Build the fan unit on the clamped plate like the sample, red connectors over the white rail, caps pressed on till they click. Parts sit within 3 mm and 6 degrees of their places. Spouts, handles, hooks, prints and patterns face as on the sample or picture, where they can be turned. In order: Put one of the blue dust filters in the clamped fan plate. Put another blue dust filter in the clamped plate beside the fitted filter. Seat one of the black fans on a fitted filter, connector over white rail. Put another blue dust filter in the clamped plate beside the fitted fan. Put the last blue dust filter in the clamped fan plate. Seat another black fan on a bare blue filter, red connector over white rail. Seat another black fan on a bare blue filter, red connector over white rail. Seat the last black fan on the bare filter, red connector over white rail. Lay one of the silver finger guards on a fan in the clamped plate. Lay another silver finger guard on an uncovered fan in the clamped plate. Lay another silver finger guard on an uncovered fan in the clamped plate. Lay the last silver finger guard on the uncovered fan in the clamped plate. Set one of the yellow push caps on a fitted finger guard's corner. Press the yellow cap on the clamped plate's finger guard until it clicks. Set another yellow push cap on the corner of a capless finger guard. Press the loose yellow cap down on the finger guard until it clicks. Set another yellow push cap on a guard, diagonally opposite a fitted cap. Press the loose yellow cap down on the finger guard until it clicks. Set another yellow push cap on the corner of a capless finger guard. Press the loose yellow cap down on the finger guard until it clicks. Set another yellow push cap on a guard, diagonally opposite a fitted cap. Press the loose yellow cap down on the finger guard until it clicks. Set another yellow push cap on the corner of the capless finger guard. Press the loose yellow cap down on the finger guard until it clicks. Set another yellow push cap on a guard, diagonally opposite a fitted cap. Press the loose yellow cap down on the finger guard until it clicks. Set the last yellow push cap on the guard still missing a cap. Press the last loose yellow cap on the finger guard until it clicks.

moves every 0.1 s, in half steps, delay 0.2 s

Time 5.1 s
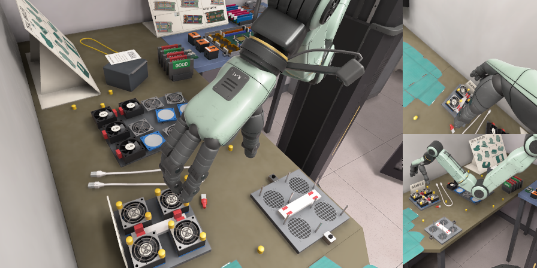C543 R508582320500600500421500438115t519487648i527625649m505626650r484626645e564577401

hold
Rm500498500
Ri497500500m500477498r500488501
Ri495500500m501448482r500451492
Ri493500499m502435455r502430465
Rm502453449r503440438
Rm502479464r504471444
Rm501495486r501494469
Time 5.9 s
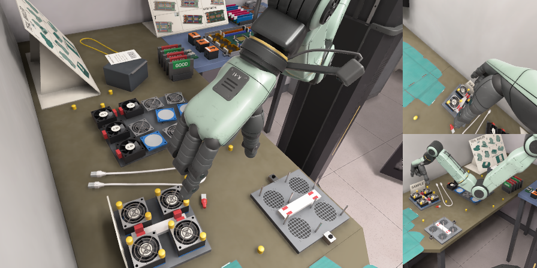C543 R508582320500600500421500438087t519487648i521622649m506563619r484563625e564577401

Rm500498492
Ri500501500m500500494r500500498
R499498510500502500500t500503501i500497500
R499496526500506500500t500507501i500494500
R498506552500510500500t500510501i500491500
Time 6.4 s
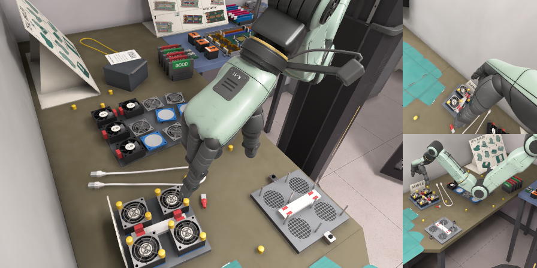C543 R508582320500600500421500438081t520487648i520621650m508552590r487548580e564577401

R495526577500512500500t500511500i500490500
R494538592500512500500t500510500i500490500
R495544594502512499500t500510500i500489500
R495546594502512499500t500511500i500489500
R495548594502512499500t500512500i500489500
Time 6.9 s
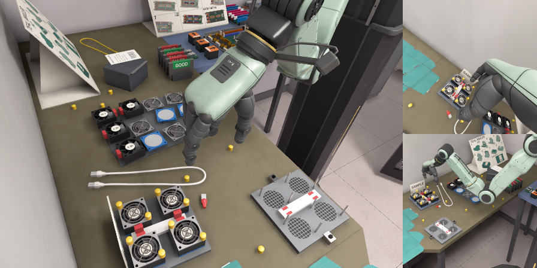C543 R507588339500600499415499447058t520502649i520606650m508553590r487548580e567584412

R495548594502512499500t500511500i500490500
R495546594500514500500t500510500i500495500
R495546594501514502500t500499500i500499500
R497546593503512501500t500509499i500489498m500500498r500500498
R496546591502512499500t499500500i500498500m501500500r500500499
